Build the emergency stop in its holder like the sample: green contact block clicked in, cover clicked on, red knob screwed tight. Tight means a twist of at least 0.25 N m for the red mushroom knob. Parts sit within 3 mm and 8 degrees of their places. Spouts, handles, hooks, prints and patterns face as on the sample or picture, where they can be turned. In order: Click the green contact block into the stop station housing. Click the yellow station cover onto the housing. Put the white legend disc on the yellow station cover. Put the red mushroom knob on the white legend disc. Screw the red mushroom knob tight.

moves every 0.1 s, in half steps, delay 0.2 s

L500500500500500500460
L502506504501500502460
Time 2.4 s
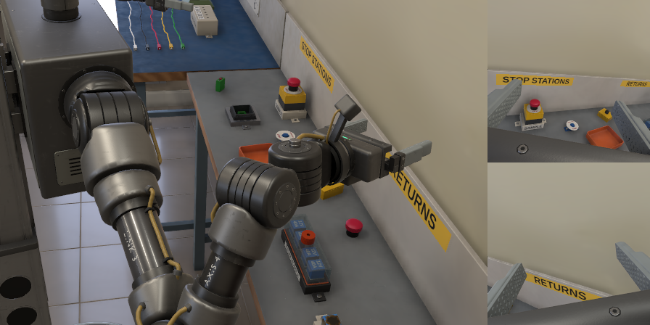C534 R567618445578507562563483424110e491660370 L482635636597507475476496403110e369671643

L504514509502502504460
L510530518503504507460
L517546530505506513466
L524566542508508518500
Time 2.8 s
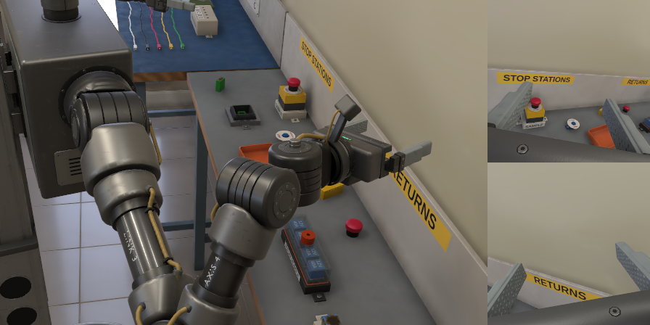C534 R567618445578507562563483424110e491660370 L483637637596509475475497403079e369670643

L529584553512510523500
L533594558513510525500
L534598560514510527500
L533598558512512528500
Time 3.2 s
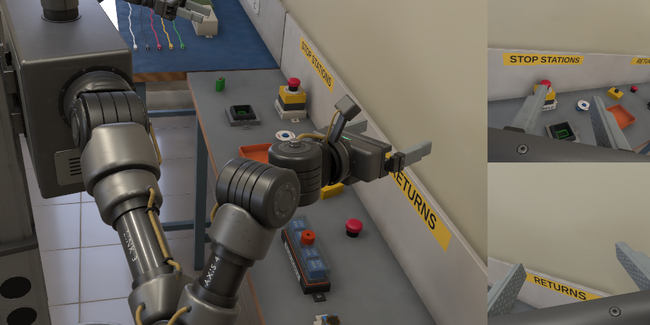C534 R567618445578507562563483424110e491660370 L487649644593520471470498405052e370665647

L530600557512512528500
L527602558514510527500e562460533
L526604556514510527500e579490523
L523602549514510527500
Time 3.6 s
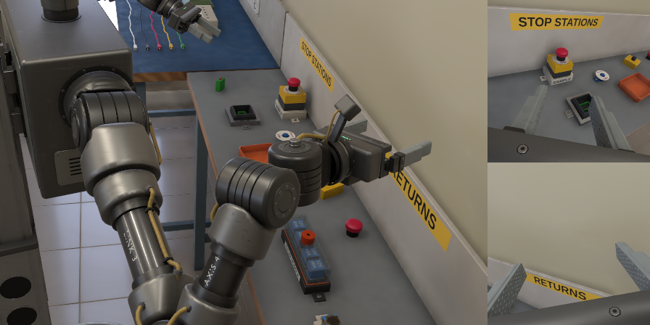C534 R567618445578507562562483424110e491660370 L493668656585539465462500407052e377652655

L521596539511510526500
L515584531509510522500
L511570521508508518500
L505552513507504512500
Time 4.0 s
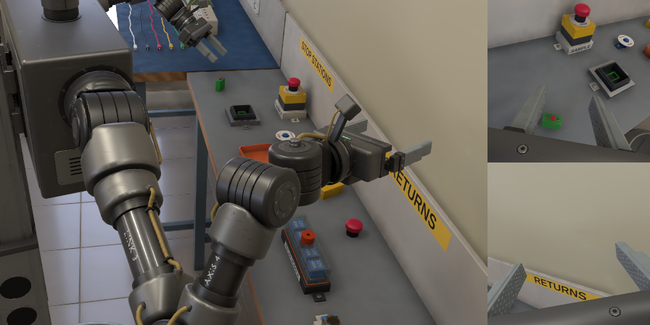C534 R567618445578507562563483424110e491660370 L498690667573558463455500411052e393652659

L503534507506502508500
L500518504
hold
hold
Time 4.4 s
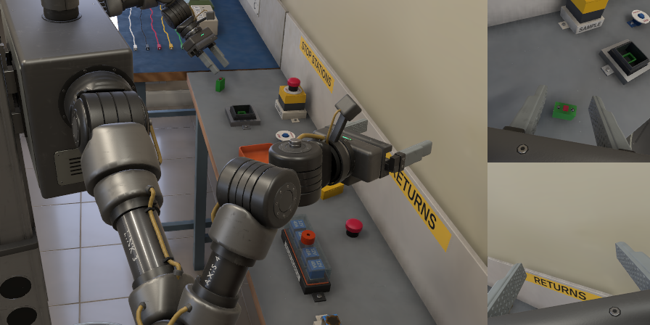C534 R567618445578507562563483424110e491660370 L499700669567565463452500412052e402653659

hold
L501506497500500500494
L501516497
L502530495
L503538492
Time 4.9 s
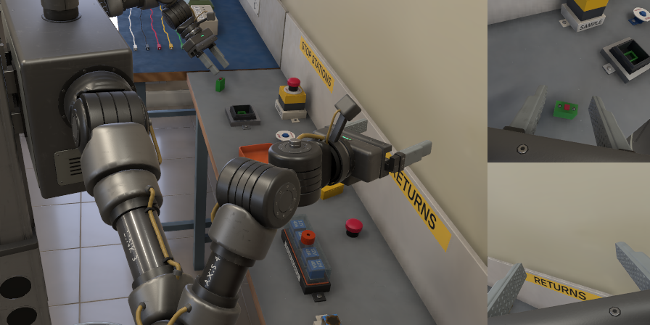C534 R567618445578507562563483424110e491660370 L499700669567565464452500412052e403653659

L503534492
L503522497
L500512500
hold
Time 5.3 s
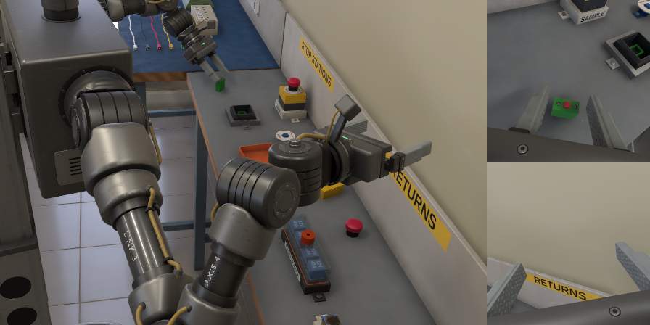C534 R567618445578507562563483424110e491660370 L500707668567565463452500412046e404656658

hold
L500500500500500500460
L500500500500500500460
L500500500500500500460
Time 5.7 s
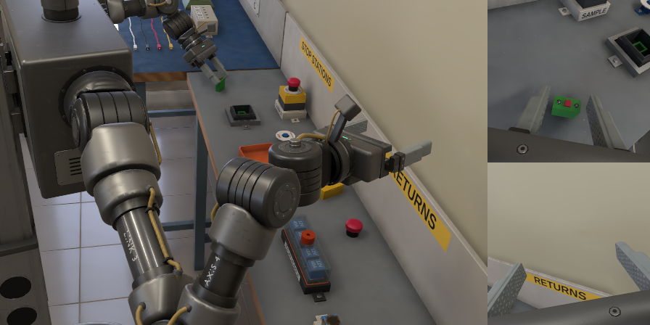C534 R567618445578507562563483424110e491660370 L500708668567565463452500412046e404656658

L500500500500500500465
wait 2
L500498500
L501488497
L503474497500498500500
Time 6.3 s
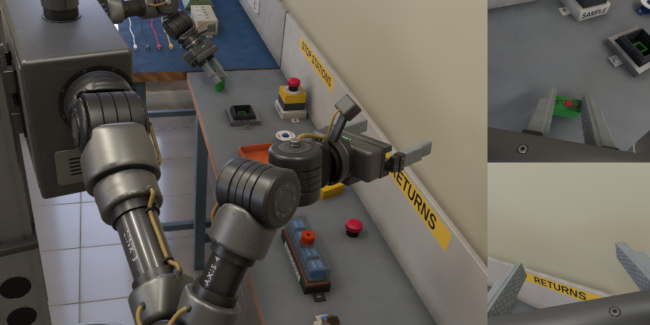C534 R567618445578507562563483424110e491660370 L500709668567565463452500412030e404656658

L506460489500490500500
L510452476500482500500
L517450458500474500500
L523452442500468500500e466516492
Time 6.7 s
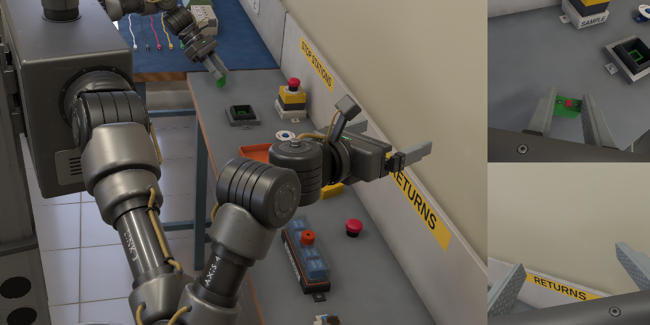C534 R568618445578507562563483424110e491660370 L501703667568565466456500410030e402655658

L531466424500462500500
L536480411499460498500
L541494402499458498500
L540502400499458498500
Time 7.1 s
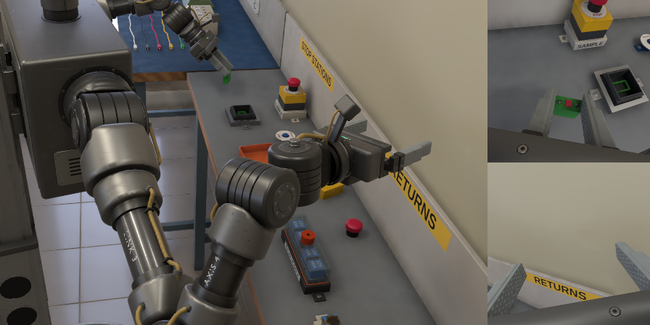C534 R567618445578507562563483424110e491660370 L506695655573566483477500403030e396658657

L535508407500462500500
L530512418500466500500
L525514435500472500500
L520516450500478500500
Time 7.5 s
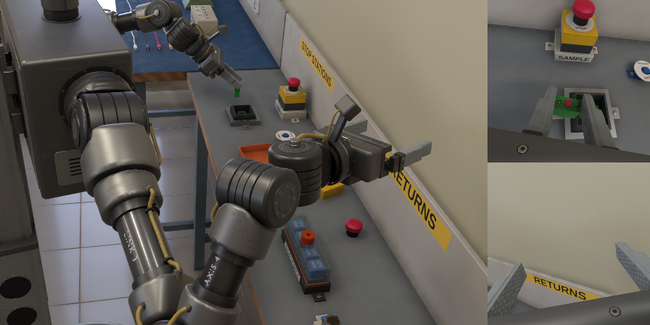C534 R567618445578507562562483424110e491660370 L514696636576565503504500400030e403667653

L513514469500484500500
L507512480500490500500
hold
L501502497
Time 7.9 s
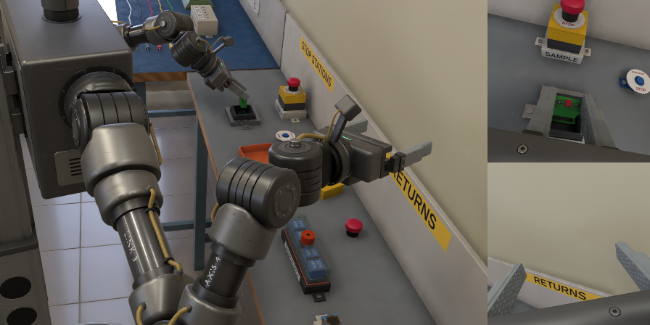C534 R568618445578507562563483424110e491660370 L517699627575565514519500402030e414674648

hold
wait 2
L501510502500498500500
L501520502
L499528503
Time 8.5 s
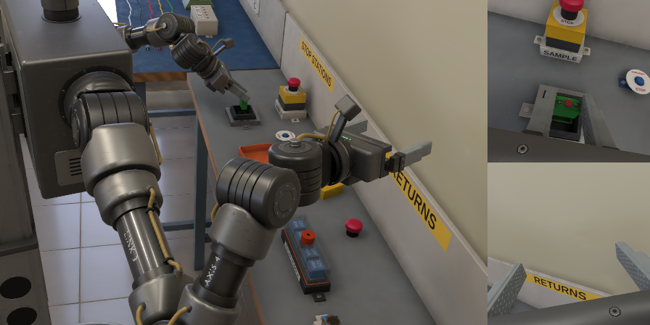C534 R567618445578507562563483424110e491660370 L518699626575565515519500402030e415675648

L499530503
L500528500
L499524498
L499524498
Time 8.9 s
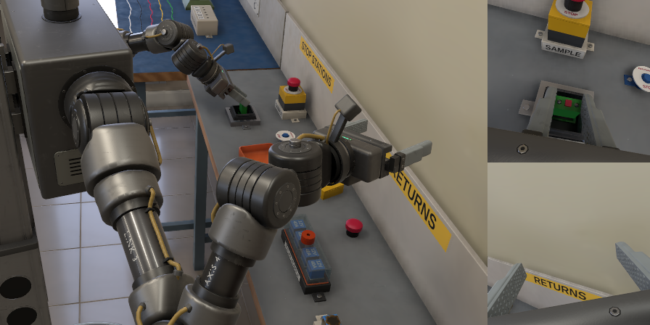C534 R567618445578507562563483424110e491660370 L518704626574565515520500402030e413678646

L500526500
L498528501
L498534501
L498536501
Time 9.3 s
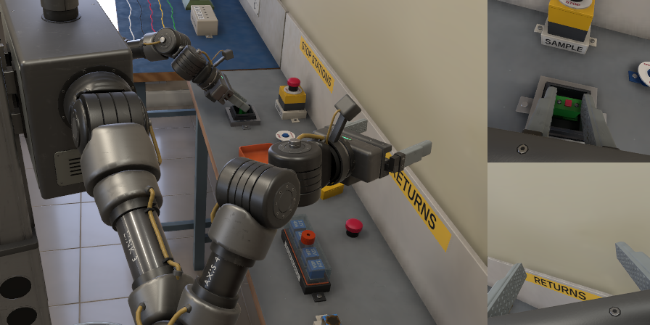C534 R567618445578507562563483424110e491660370 L518707626575564516520500402030e410681644

hold
hold
hold
L500542500
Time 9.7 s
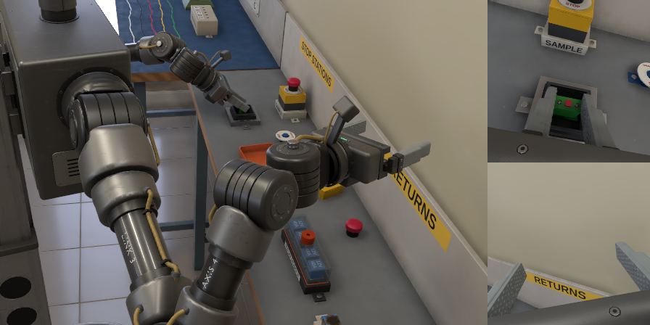C534 R567618444578507562562483424110e491660370 L518707626577562516521500402030e407683643

L500546500
L500550500
hold
L500552500
hold
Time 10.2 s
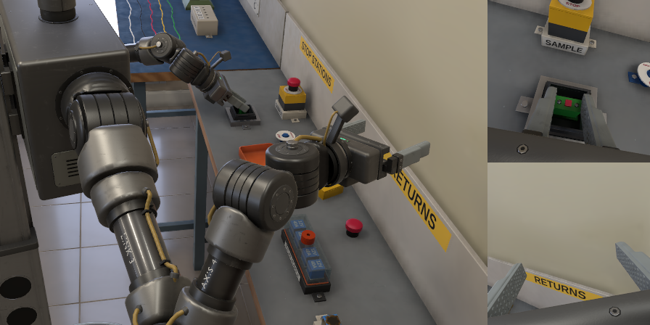C534 R566618444578506562562483424110e491660370 L517708626577562516521500402030e407683643

hold
L502530499
L502510499e528492504
L502504499e528490504
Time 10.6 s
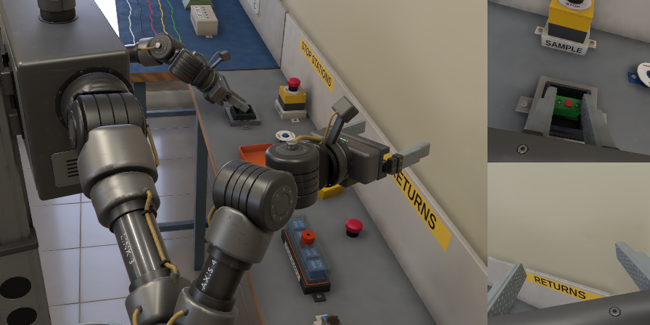C534 R566618444578506562562483424110e491661370 L517708626577561517521500402030e407683642

L500500500498502505516
hold
hold
L500500500501500502500
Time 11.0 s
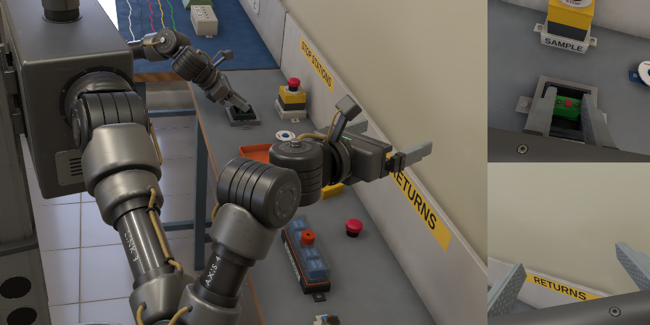C534 R568618445578507562563483424110e491660370 L518708626575564515520500402030e410682643

hold
hold
L500498500
L500488500
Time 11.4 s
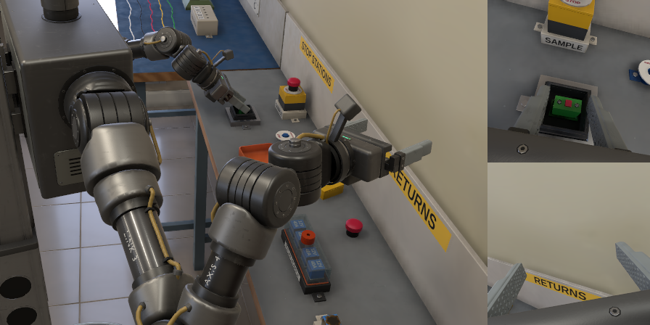C534 R567618445578507562563483424110e491660370 L518708626574565515520500402046e411681644

L503478497
L509472485500506500500
L517472469500514500500
L530472448501522502500
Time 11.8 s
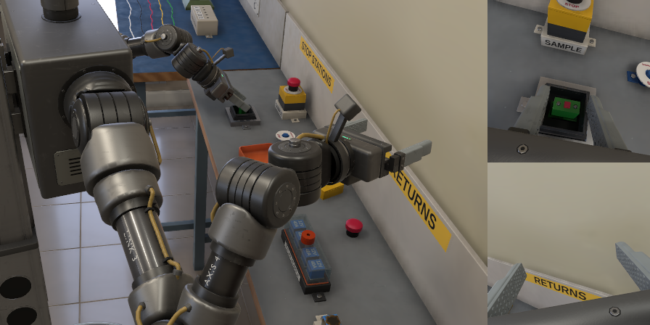C534 R567618445578507562563483424110e491660370 L518705626574565515520500402046e412680645

L542472430501530502537
L551478415501536502500
L555486405501540502500
L557492400501542502500
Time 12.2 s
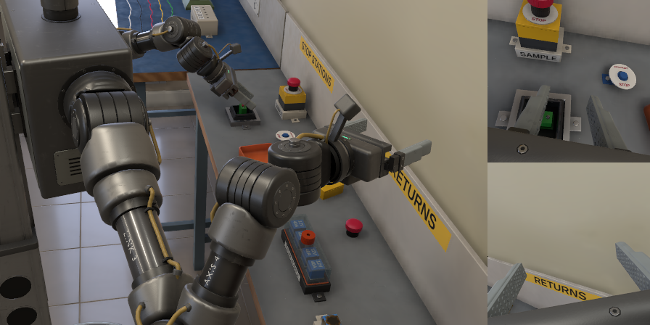C534 R567618445578507562562483424110e491660370 L523700617575565505507501400046e422677645

L559494399501542502500
L557498400499540503500
L557500398499540503500
L557502398501540502500e580498449
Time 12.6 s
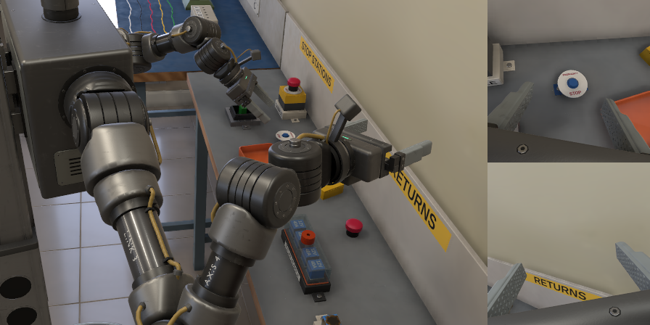C534 R567618445578507562562483424110e491660370 L533698600574566488482501402083e437678639

L557502398501542502500e582494443
L556504400501540502500
L554506401501540502500
L553508399501540502500
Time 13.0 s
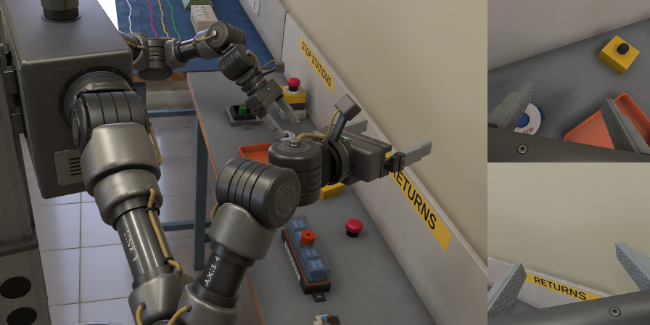C534 R567618445578507562562483424110e491660370 L546698578565568466453501412083e454677630

L553508404501540502500
L549512410501538502500
L543514421501534502500
L534516436500528500500
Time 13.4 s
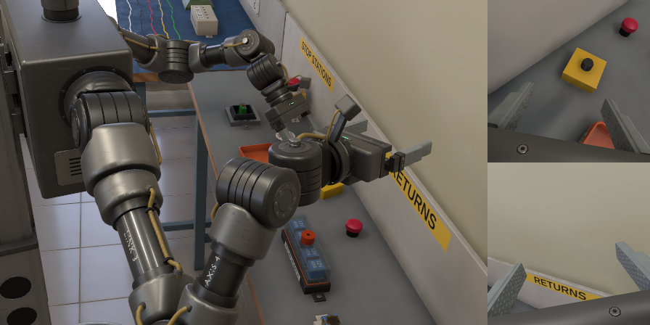C534 R567618445578507562562483424110e491660370 L557699558552569450430500428083e470672618

L527514452500520500500
L516512467500514500500
L509508481500508500500
L503504492500504500500
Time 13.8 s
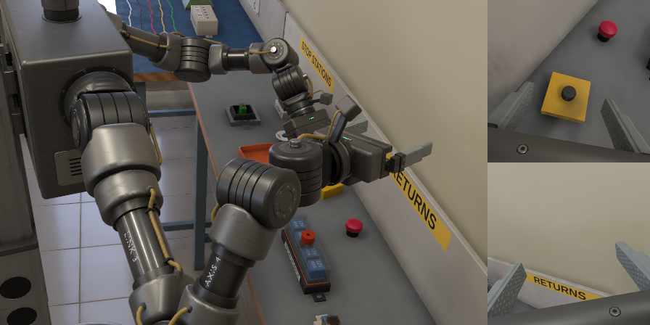C534 R568618445578507562562483424110e491660370 L565702544540569440417500444083e481665607

hold
hold
L500500500
hold
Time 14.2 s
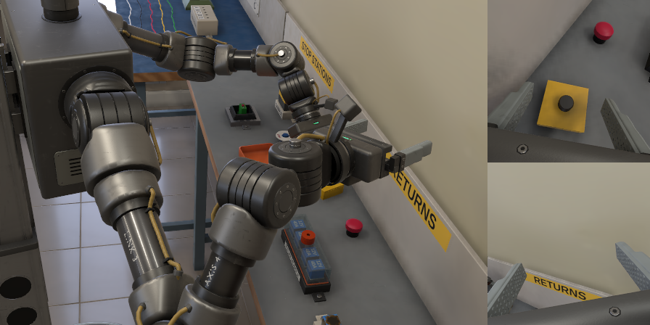C534 R567618445578507562563483424110e491660370 L566703542538570439415500447083e483663604

L501506497500500500494
L502516495
L504528494
L504540494
L503542497
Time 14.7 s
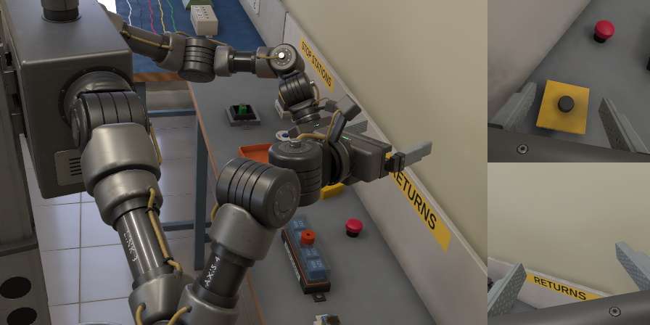C534 R567618445578507562563483424110e491660370 L566705541538570439415500447077e483663603

L501534497
L500520500
L500512500
hold
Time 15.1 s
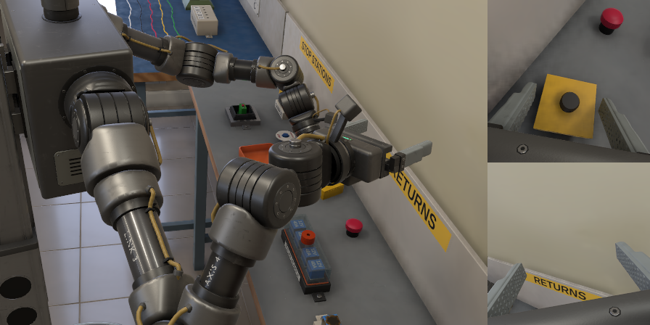C534 R568618445578507562563483424110e491660370 L567713540538570439415500447077e483665601

hold
hold
L500500500502500499460
L500500500500500500460
L500498500500500500460e500506494
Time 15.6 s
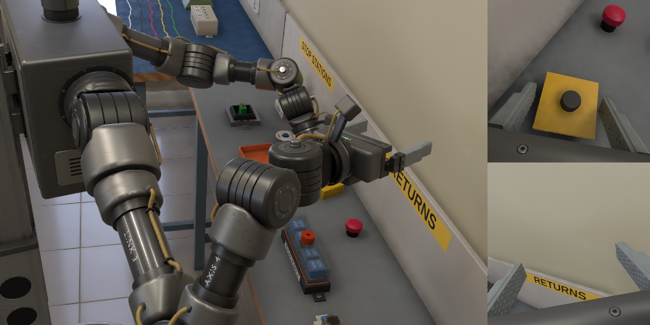C534 R567618445578507562563483424110e491660370 L567714540538570439415500447077e483666601

L500498500500500500460e498506494
L500500500500500500490
L498500501500500500490
L498494501500500500490
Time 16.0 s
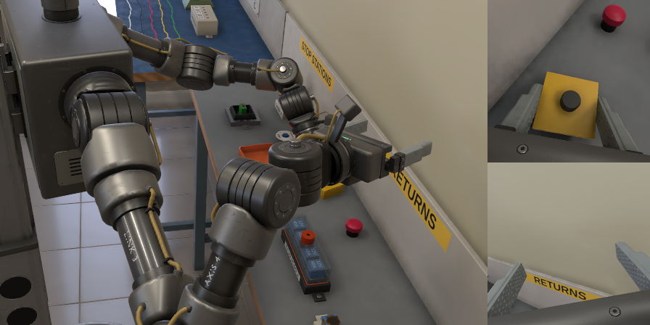C534 R567618445578507562563483424110e491660370 L567714540538570439415500447062e483667600

L497482503500498500500
L496470510500494500500
L488462523500488500500
L480454539500480500500
L473444550500472500500
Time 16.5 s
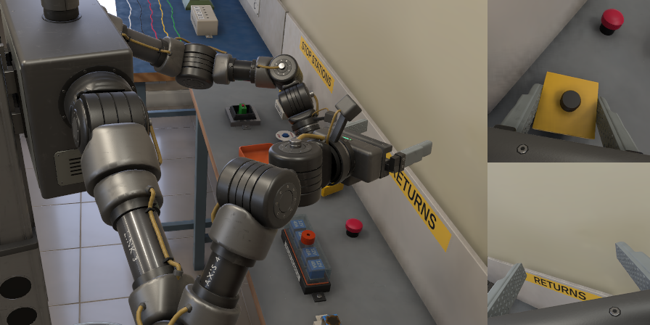C534 R568618445578507562563483424110e491660370 L567711541539570440416500446062e482666602

L465444567500468500500
L458452581500464500500
L450466593500460500500
L446478599498460501500e434508576
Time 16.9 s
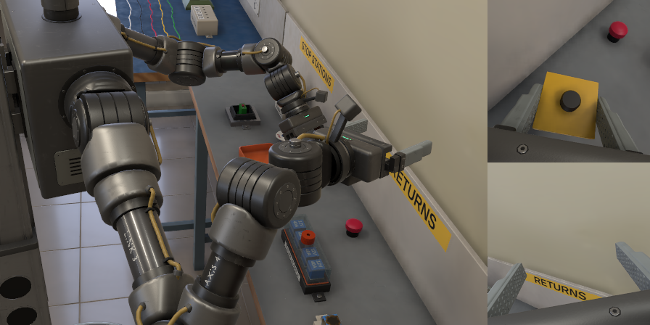C534 R567618445578507562563483424110e491660370 L563702549547570446425500434062e475669611

L441488603498458501500e429504578
L440494606500460500500e427498574
L440498606500460500500e425488575
L441500607500460500500e424482571
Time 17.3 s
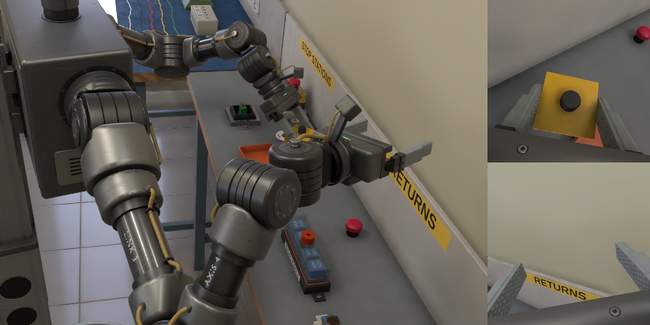C534 R567618445578507562563483424110e491660370 L551695569561570463448500415062e463671626

L439504608500458500500
L439506606500460500500
L437506609500460500500
L439508606501460502500
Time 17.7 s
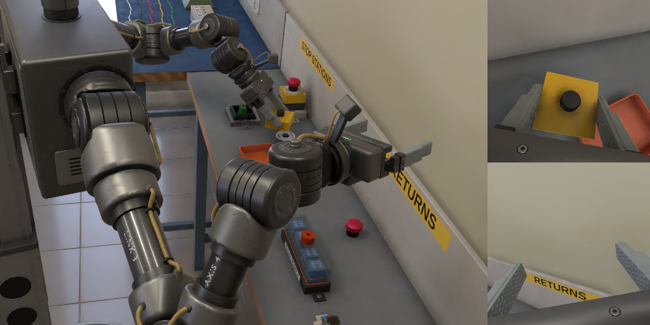C534 R567618445578507562563483424110e491660370 L539695590569570481474500404062e447669640

L441510601501460502500
L446514592500464500500
L455516578500470500500
L464516563500476500500
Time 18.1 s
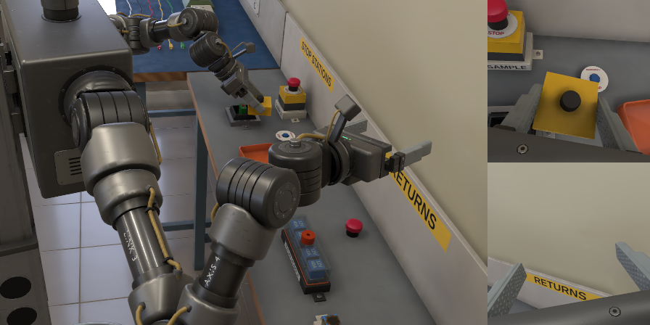C534 R567618445578507562563483424110e491660370 L527697611572570501501500400062e432667648

L475514543500482500500
L484512529500488500500
L491506515
L496502506
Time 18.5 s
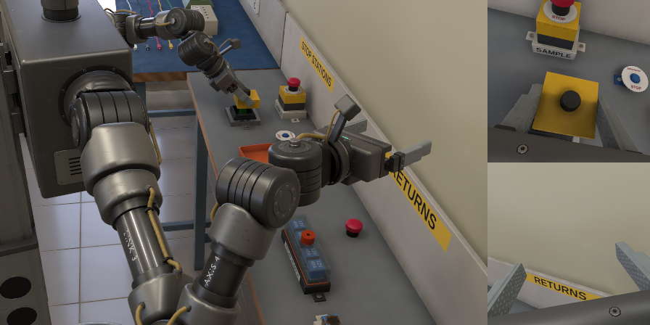C534 R567618445578507562563483424110e491660370 L519700624570570513518500402062e422666651

hold
hold
L500500500
L500502500
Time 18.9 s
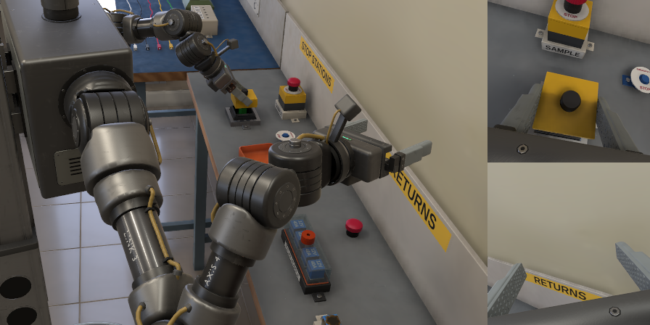C534 R567618445578507562563483424110e491660370 L518701626570570515521500402062e420667652

L500512500
L500522500
L500528500
L500528500
L500530500502500499500
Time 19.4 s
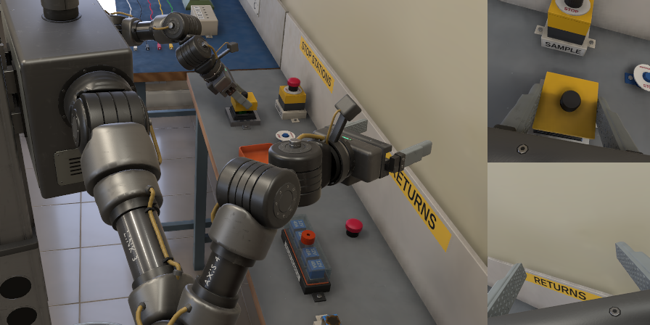C534 R567618445578507562563483424110e491660370 L518704626570570515521500402062e419668651

L500530500
L497536499
L498544501
L498546501
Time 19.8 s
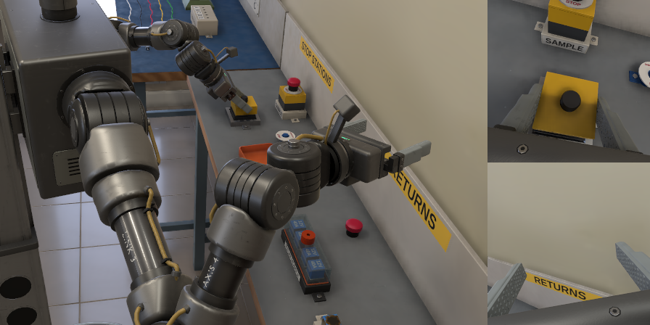C534 R567618444578507562563483424110e491660370 L518706626571569516521500402062e416671650

hold
hold
hold
hold
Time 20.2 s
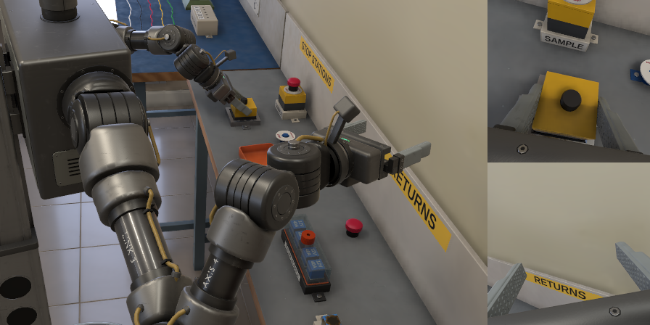C534 R567618444578507562563483424110e491661370 L518708626572568515521500402063e414673649

L498520501
L498508501
L498504501
L498500501499500507516
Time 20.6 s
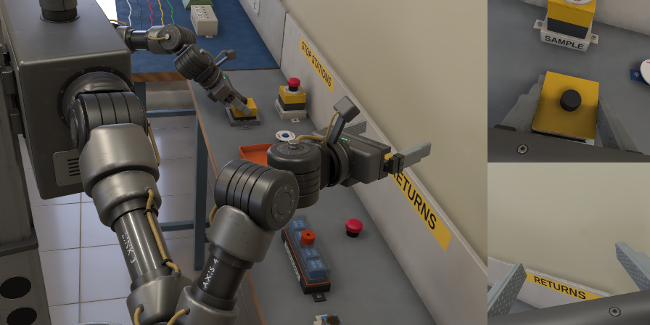C534 R567618444578507562562483424110e491660370 L518708626572568515521500402062e414673649

hold
hold
hold
L501498502
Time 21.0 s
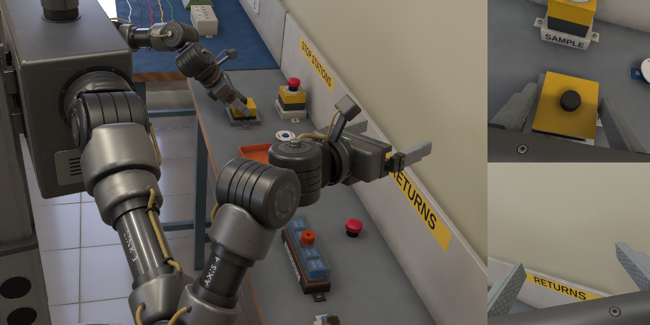C534 R567618445578507562563483424110e491660370 L518708626570570515521500402078e416671650

L500488500
L503474497
L511460489500504500500
L521454478500508500496
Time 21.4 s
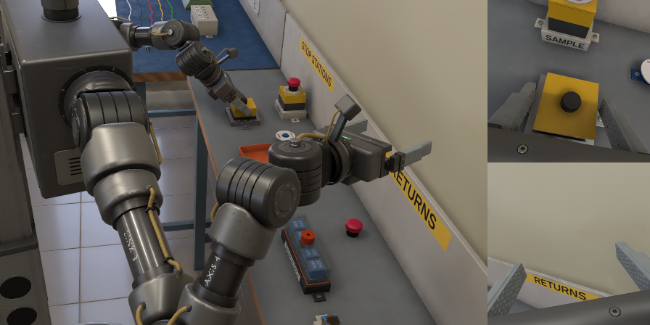C534 R567618445578507562563483424110e491660370 L518707626570570515521500402078e417671650

L535460459500512500500
L549474442501514502500e577486487
L566490424501518502500e585490479
L575500416499522503500
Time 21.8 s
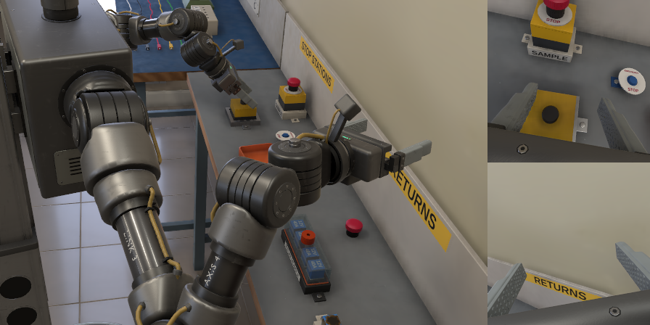C534 R567618445578507562562483424110e491660370 L523699621571570511515500401074e425667651

L574512414498524501500
L569522421500522500500
L554534438500518500500
L538538456500514500500
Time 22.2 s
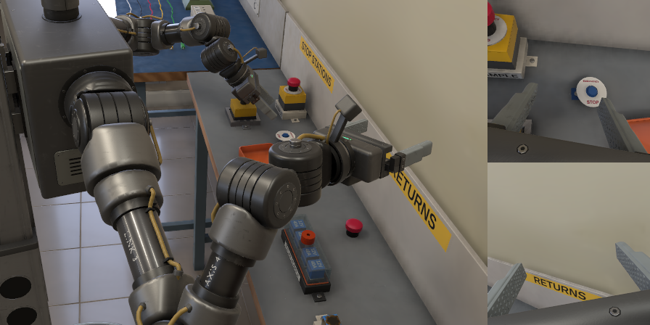C534 R568618445578507562562483424110e491660370 L537699605571571501501500400074e441667645

L521534474500510500500
L511524485500506500500
hold
hold
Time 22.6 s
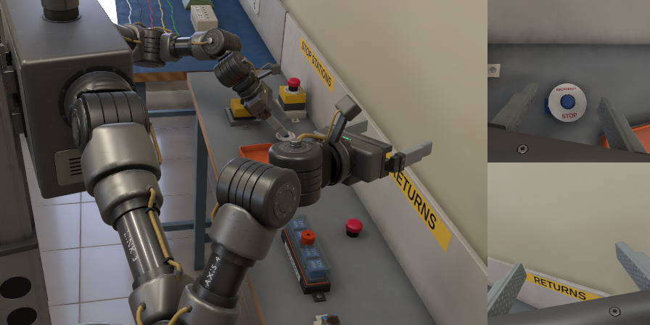C534 R568618445578507562563483424110e491660370 L544706597570571495492500400074e447672638

hold
L504510500500502500494
L509520501500504500500
L508524499500504500500
L506520500
